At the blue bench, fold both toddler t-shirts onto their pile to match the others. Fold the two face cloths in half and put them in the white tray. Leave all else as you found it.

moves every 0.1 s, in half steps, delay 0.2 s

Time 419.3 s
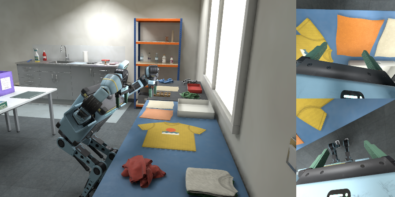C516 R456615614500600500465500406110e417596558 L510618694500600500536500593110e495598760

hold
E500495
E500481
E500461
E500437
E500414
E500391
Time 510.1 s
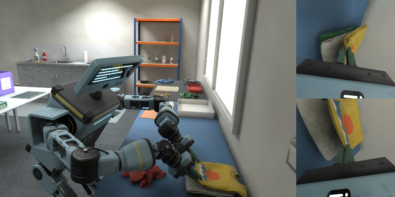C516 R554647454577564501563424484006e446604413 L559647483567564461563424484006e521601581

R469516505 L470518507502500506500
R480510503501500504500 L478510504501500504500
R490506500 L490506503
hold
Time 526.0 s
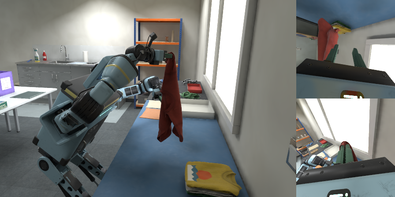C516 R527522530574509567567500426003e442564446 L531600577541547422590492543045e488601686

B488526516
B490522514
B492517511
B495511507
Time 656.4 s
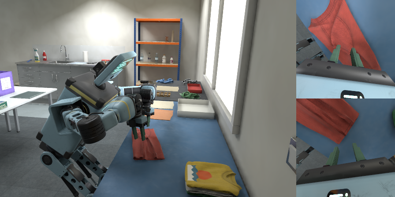C516 R489633521517599497578485439043e442590456 L496643593500600500573500431036e502599670

L524488488500518500500
L513494494
hold
hold
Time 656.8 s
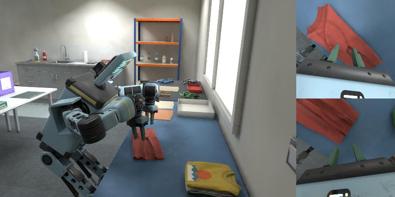C516 R489633521517599497578485439043e442590456 L503637590499600500558500419040e502596666

hold
B500498500
B500493500
L500500498 B500485500
B501478501
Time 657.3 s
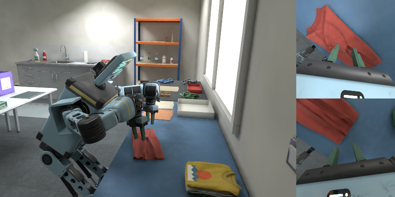C516 R489633521517599497578485439043e442590455 L503637589500600500558500418040e502596665

B501473501
B501470501
B500468501
R500500500 B500470501
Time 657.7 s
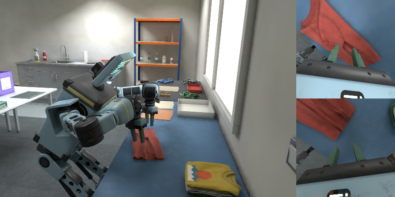C516 R488633512517599497578485439043e441590447 L502637581500600500558500419040e501596657

B501473501
B501479501
B500486500
B500493500
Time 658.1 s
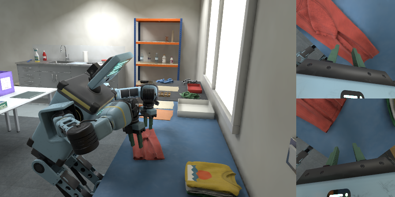C516 R486634501517599497578485440043e439590434 L500637569500600500558500419040e499596644

hold
hold
hold
hold
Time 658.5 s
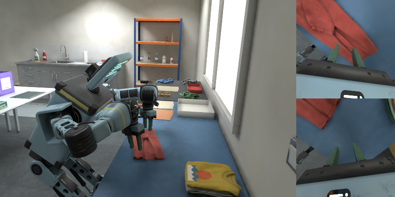C516 R485633495517599497578485440043e439590430 L499637564500600500558500419040e498596640

hold
R501506506502508500500 L510502490500504502500
R502512514504516499500 L523506478500510502500
R504518522506522499500 L531510466500514502500
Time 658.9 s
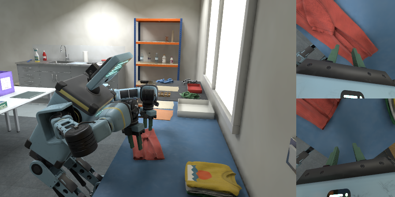C516 R486634496517599497578485440043e439590430 L499637564500600500558500419040e498596640

R505520528508526497500 L536512459501518504500
R503524530508530497500 L537516457501520504500
R504526532508530499500 L533518456501520504503
R504526534508530499500 L529520454499520504500
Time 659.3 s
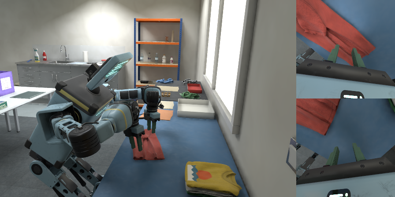C516 R486637500518598499568487428043e442591432 L505639557497600500550502413040e499597633

R504526536508530497500 L524520453498520502500
R502528536508530497500 L518522454498520502500
R502528536508530499500e526504524 L512522453499520504500
R501528540508530499500e529504527 L510524452497518505500
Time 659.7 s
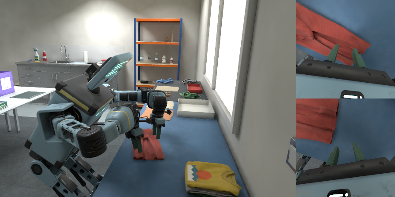C516 R487642507519598500551490415043e448594436 L511643548494600501537503407043e500600621

R499530543508530497500 L509528450495518505500
R497532543508530497500 L506532450495520505500
R497530543508528497500 L502532451495520505500
R496524535508522497500 L501526461497516505500
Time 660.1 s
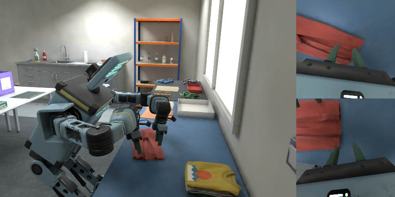C516 R487649517520598501527495404043e454596441 L514649536490599500521502402043e499603610

R496518525506516499500 L499518474498510502500
R498508514 L498508486e496494490
L499502496e500494498
hold
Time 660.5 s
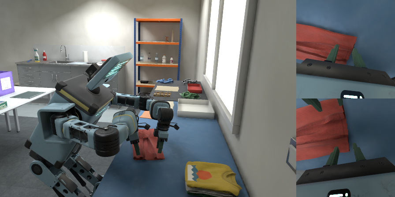C516 R486655524522597502510500400043e459599447 L515654528486599499509501400043e497606601

hold
R500506500 L500506500
R500512500 L500510500
R500516500 L500516498
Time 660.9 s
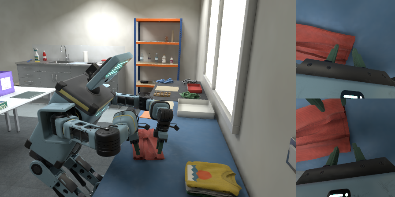C516 R486655525522598502509500400043e460599447 L514655527486599499509500400043e496605600

R500520502 L502520498
R500522502 L500522498
R500522502 L500522500
R500522502 L500522500
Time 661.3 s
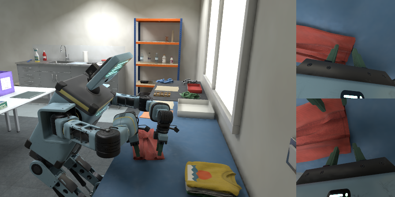C516 R486658525522597502509500400043e460602447 L515658527486599499509500400043e496607600

R500520502 L500522498
R500516500 L500518498500500500497
R500512500 L500512498
L500508500
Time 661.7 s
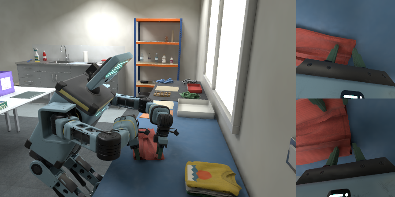C516 R486663526522598502509500400043e460604448 L514663527486599499509500400043e496610600

R500508500
hold
hold
R500508500498500500500
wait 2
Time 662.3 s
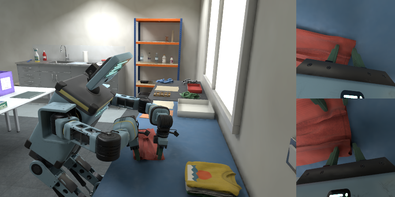C516 R486664526522597503509501400042e460605448 L515664527487599499509500400040e496610600

R500508500498500500495 L500508502500500502496
R498508502498500500490 L500508502500500502490
R500508502 L501508504500500500490
R500508502498500500493 L499508506500500500496
R499508504 L499508508
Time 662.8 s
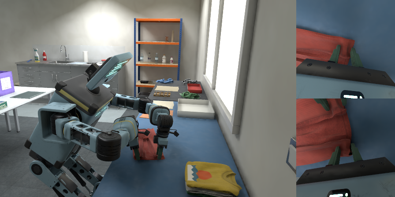C516 R486664526523597503509501400032e460605448 L515664527486599499509500400030e496611600

R499508504498500500496 L499508508500500502494
R499508504 L499508508
R499508504500500502495 L499508508502500502495
R499508506 L499508508
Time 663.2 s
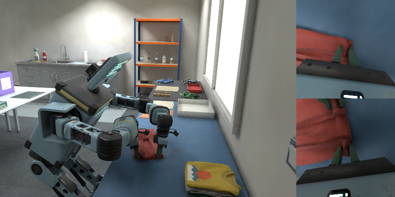C516 R486664527523597502509500400021e461605449 L514664528487599498509499400021e496611602

R501508506498500500495 L501508508500500500495
R499508506498500500500 L501508508
R499508504498500500494 L499508508500500502494
R499508506500500502494e506494509 L500508510502500502494
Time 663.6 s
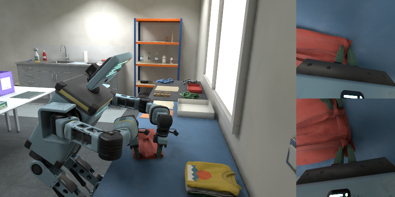C516 R486664528523597503509501400012e462605450 L514664529486599499509500400013e497611603

R499508508e505496507 L500508512
L500508510
R501508506 L501508508
R501508504500500500490
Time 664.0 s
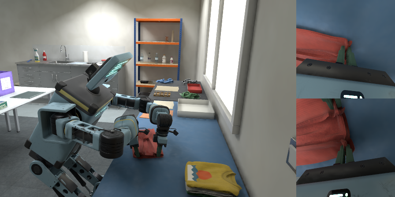C516 R486664530523597502509500400005e463604452 L514663530486599498509500400007e497611604

hold
R500508500
hold
R500506500 L501506504
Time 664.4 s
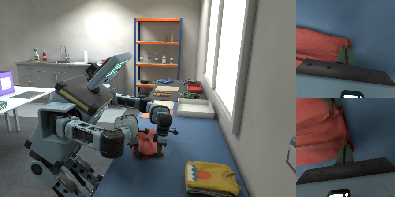C516 R486664530523597502509500400004e463604452 L514663531486599498509500400007e497611605

R499494504 L501494506
R499480508 L500480510
R498462513498500502500 L500462514500500502500e505476515
R495452517 L499450518e505470519
R496448523500500502500 L500448522500500502500e504472524
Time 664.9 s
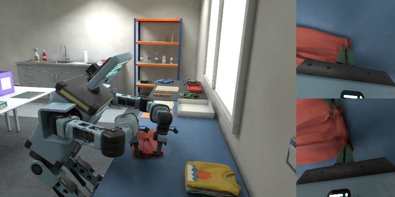C516 R486661532522597502509500400004e464603453 L514661532486599499509500400006e498610606

R496450523 L500450522
R496452525500500502500 L498452525500500502500
R497454529 L497454527
R498456533 L498454533498500502500
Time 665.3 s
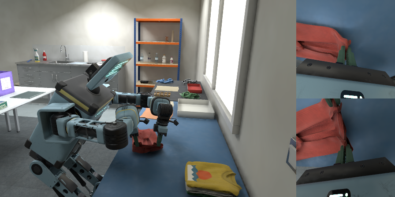C516 R484650536521598502509500400004e466597457 L514649537485599499509500400006e499604610

R498456533500500502500 L498458535
R498458537 L498460537500500502500
R497462539 L496460537
R497470531e510472533 L495470531500500502500e501476528
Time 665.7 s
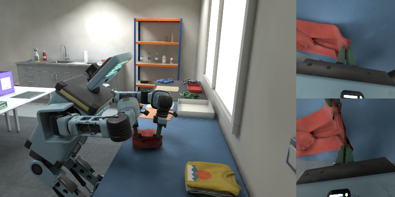C516 R484641542520598502509500400004e469592464 L514641544484599498509499400006e500600617

R498480523 L498480523e499478520
R500490510500500502500 L500490510e499484508
Le500494500
L500500500
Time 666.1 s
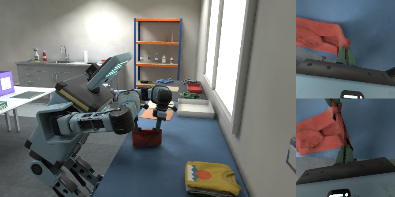C516 R483634549520598502509500400004e471586470 L513634550483599498509500400006e500596623

hold
hold
hold
R500500500 B500501500
B499504500
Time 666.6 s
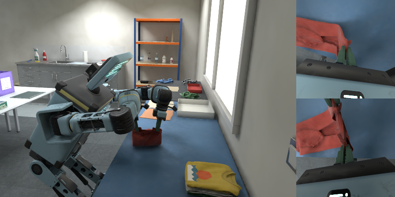C516 R483634550519598502509500400004e471586471 L513633551483598498509500400006e499595624

B497509500
B496516501
B494522501
B493527501
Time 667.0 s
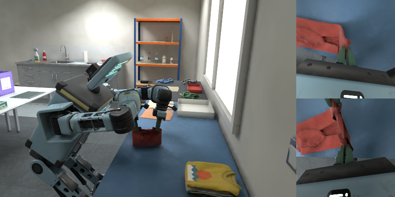C516 R483634552519598502509501400004e471586473 L513633553483598498509500400006e499595626

B492530501
B491532502
B491534502
B491534501
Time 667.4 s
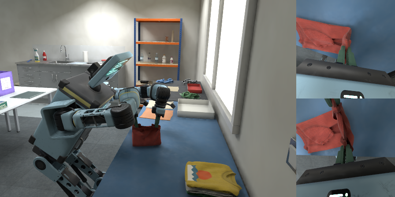C516 R482634563519598502509501400004e470586485 L512633565483598498509500400006e498595638

B491533501
B492531501
B493528501
B494523501
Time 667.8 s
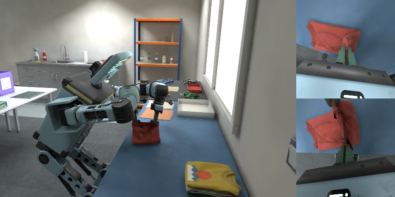C516 R481634579519598502509500400004e469586501 L510633581483598498510500400006e496595654

B495518501
B496512501
B498506500
hold
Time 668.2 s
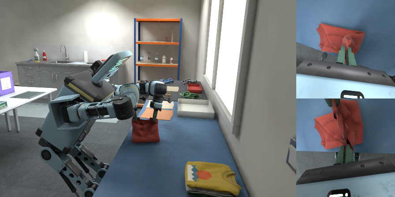C516 R480634592519598502510500400004e469586512 L509633593483598498510500400006e495595665

hold
hold
hold
L500500502
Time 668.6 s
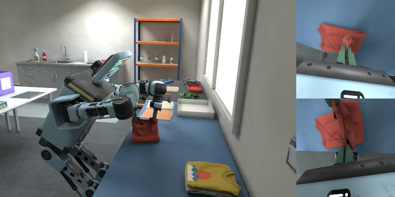C516 R480634592519598502510501400004e468586513 L509634593483598498510500400006e495595667

R499508508498500500500 L499508508498500500500
R499516516496500501500 L497516517496500501500
R496522527492500501500 L496522525494500501500
R495528533490502502500 L497528529492502501500
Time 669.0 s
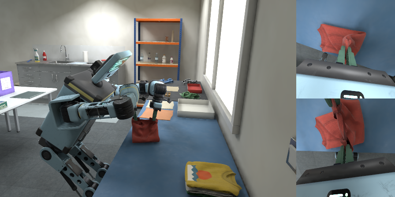C516 R480634593519598502510500400004e469586514 L509634594483598498510499400006e495595668

R495532533490502502500 L497532531490502504500
R497534531492500501500 L497534531490502504500
R497534529492500501500 L497534529490502502500
R497534529490500504500 L497536529492500501500
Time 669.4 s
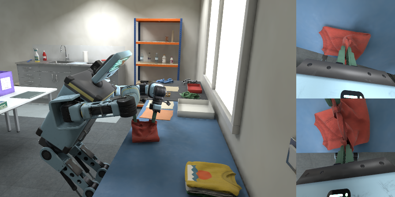C516 R479640599517598495509494401004e472588524 L508640600481598492509494401006e494601677

R498534527490500504500 L497536529492500501500
R498536527490502504500 L498536527490500502500
R498538525490502504500 L498538525490500504500e486522541
R498538525490500504500 L498538525490502504500
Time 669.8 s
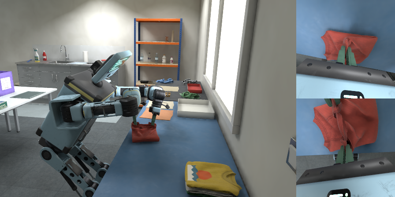C516 R478649606515598488509486401004e474591534 L507649607480597485509486401006e493607686

R499530518492500503500 L499530518492502501500
R500520512494500501500 L500520512494500501500
R501510504 L501508506
hold
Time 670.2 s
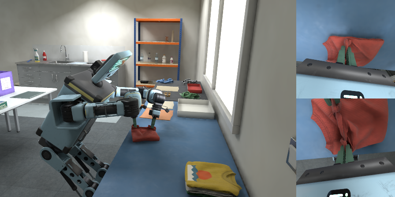C516 R478656611512597481509480402004e475595543 L507656612478595478508480402006e490612694

hold
hold
hold
R498500511504500501500 L498502512504500501500
R497502521508500501500 L498504525508500501500
